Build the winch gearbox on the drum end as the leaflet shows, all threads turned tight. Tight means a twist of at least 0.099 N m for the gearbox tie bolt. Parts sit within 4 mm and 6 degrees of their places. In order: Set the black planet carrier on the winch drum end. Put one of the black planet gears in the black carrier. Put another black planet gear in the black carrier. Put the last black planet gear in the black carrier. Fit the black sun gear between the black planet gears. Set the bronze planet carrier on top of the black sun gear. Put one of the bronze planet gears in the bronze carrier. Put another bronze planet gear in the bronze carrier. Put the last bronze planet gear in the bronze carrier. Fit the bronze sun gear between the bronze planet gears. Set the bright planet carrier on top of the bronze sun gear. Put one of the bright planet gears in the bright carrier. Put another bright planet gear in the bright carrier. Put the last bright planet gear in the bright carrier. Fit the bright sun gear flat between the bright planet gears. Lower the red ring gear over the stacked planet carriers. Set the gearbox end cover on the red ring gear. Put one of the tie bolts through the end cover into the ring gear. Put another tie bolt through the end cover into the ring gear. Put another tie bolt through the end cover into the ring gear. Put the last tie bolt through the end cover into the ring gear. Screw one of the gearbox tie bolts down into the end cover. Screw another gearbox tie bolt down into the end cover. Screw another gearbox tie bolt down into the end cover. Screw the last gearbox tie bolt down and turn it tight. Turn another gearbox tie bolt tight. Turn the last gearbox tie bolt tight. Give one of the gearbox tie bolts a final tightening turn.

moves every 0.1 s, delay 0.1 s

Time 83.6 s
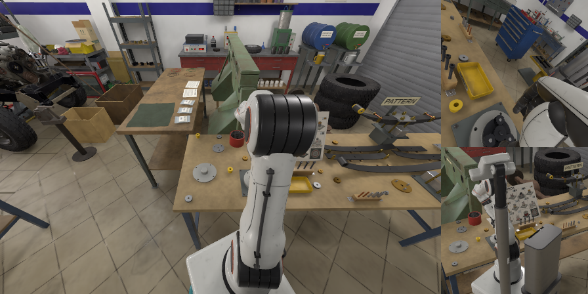C543 R554651368500600500552500415042t522523676i521610678m509562606r486557594l470556584e528539302

B477467500
B472458500
B468452500
B466449500
B465448500
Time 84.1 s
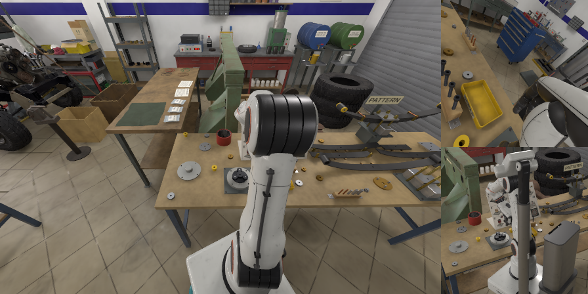C543 R553651368500600500552500415042t522523676i521610678m509562606r486557594l470556584e528539302

B465448500
B467450500
B470456500
B475463500
B481471500
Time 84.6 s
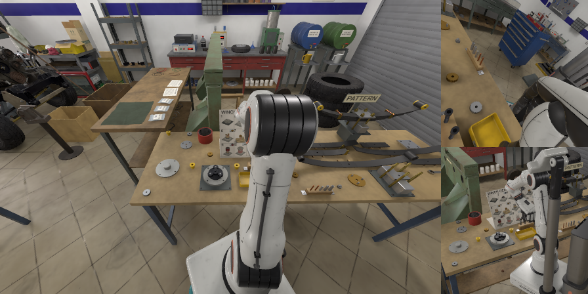C543 R553651368500600500552500415042t522523676i521610678m509562606r486557594l470556584e525539302

B487480500
B494491500
hold
hold
hold
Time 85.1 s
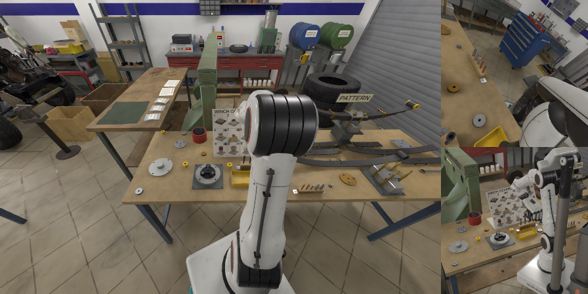C543 R553651368500600500552500415042t522523676i521610678m509562606r486557594l470556584e528539302

hold
hold
hold
R513499500500498500500
R528498500500497500500
R541498501500496500500
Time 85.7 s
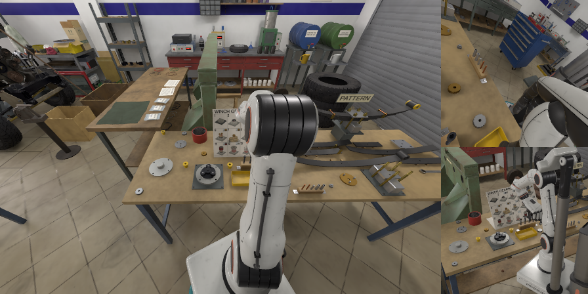C543 R554651368500600500552500415042t522523676i521610678m509562606r486557594l470556584e528539302

R548498502500494500500
R551498501500494500500
R554498501500494499500
R555499501501494498500
R555500502501494498500
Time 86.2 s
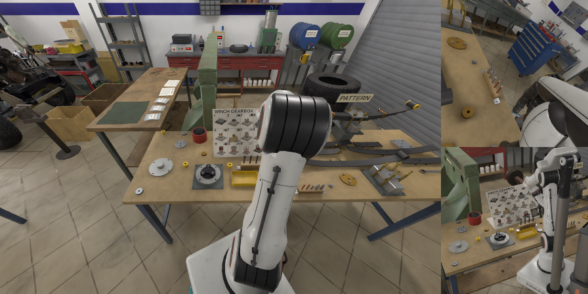C543 R581651369498600499561500421042t522523676i521610678m509562606r486557594l470556584e534540303

R554502501500493499500
R555502502500493498500
R555503502501494498500
R555503502501494498500
R554504501501494498500
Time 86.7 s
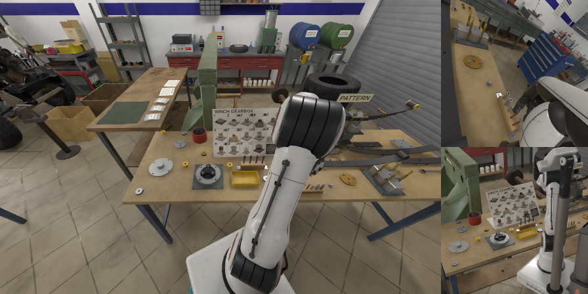C543 R610652370498600500570501429042t522523676i521610678m509562606r486557594l470556584e544543307

R553504501501494498500
R553505502500493498500
R554506502500493498500
R553508502501494498500
R554508501501494498500
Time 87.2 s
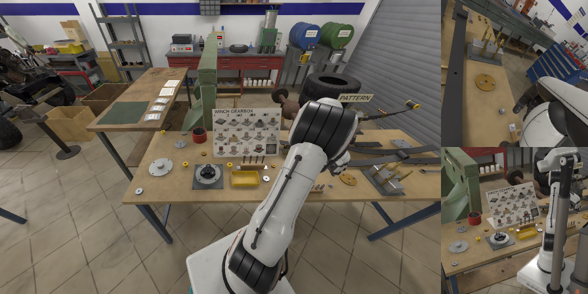C543 R640655372498600499578501438042t522523676i521610678m509562606r486557594l470556584e556549312

R552509502501494498500
R552509502501494498500
R551510502501494498500
R548510501501494498500
R539508501501495498500
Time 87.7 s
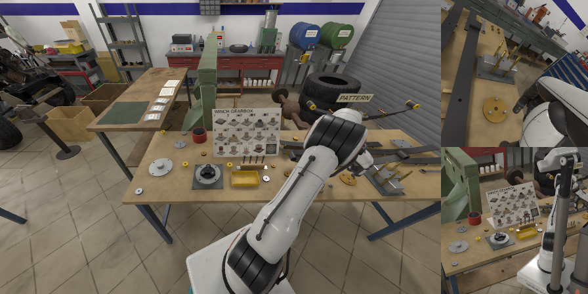C543 R669661373498600499585501447042t522523676i521610678m509562606r486557594l470556584e571560317

R529506501501497498500
R515503501501498498500
hold
hold
R499499500
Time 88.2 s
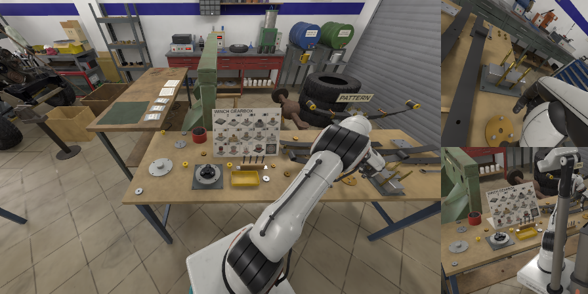C543 R682664373499600499588501452042t522523676i521610678m509562606r486557594l470556584e578568319

R500500500
R501509499500499500500
R501518498500498500500
R501523498
R500521499
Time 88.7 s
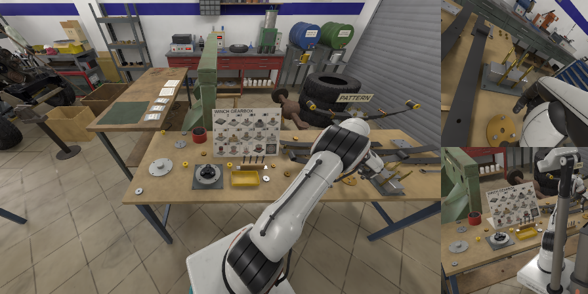C543 R682668373499600499588500453042t522523676i521610678m509562606r486557594l470556584e579569319

R499516499
R499511499
hold
R499502499
R499502500
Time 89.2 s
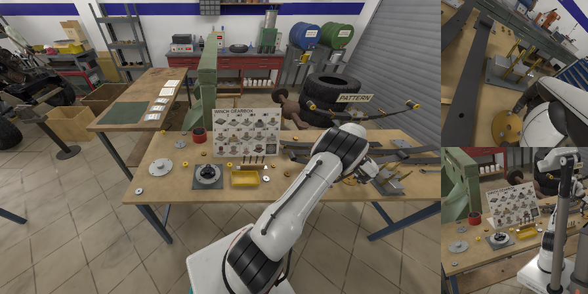C543 R683676373499600500588500453042t521522676i521610678m509562606r486557594l470556584e580571320

hold
Rt500504501
Rt500506500
hold
Rt500506500
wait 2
Rt501506500
hold
Rt501506500
Rt501506500
Rt501506500
Rt501506500
Rt501507499
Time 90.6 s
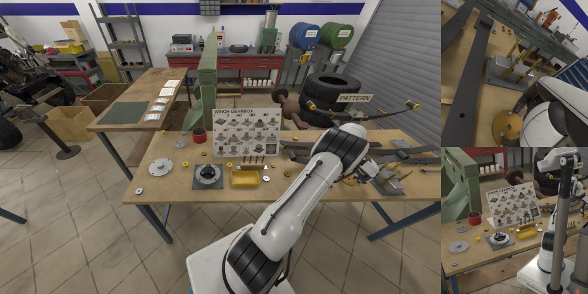C543 R683675373499600500588501453037t521529677i521611678m509562606r486557594l470556584e580571320

hold
Rt501502499
Rt501512498i501489499m500500498r500500498l500500499
Rt502522496i502479497m500499495r500500496l500500496
Rt503531493i503473495r500500496l501501496
Rm500500495r500500496l501501496
Rm500500495r500500496l501501497
Rr500501496l501501497
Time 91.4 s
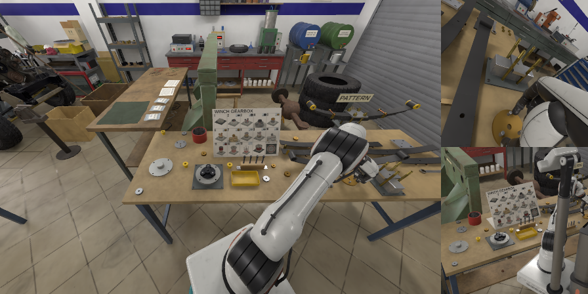C543 R683675373499600500588500453032t521530677i522606678m509561601r486557590l470556580e580571320

Rm500500496r500501496l500501497
Rm500500496r500501496l500501497
R499501498
R499492498m500501496r499501497l500501497
R499481498
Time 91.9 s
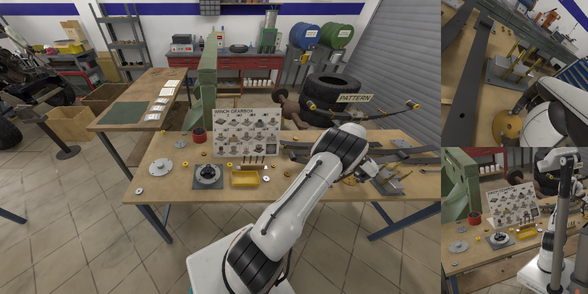C543 R683675373499600500588500453032t521530677i522606678m509562593r486558583l470558575e580571320

R500471500m500501497r500502498l500501498
R499471500
R499482500m500501499r500502498
hold
hold
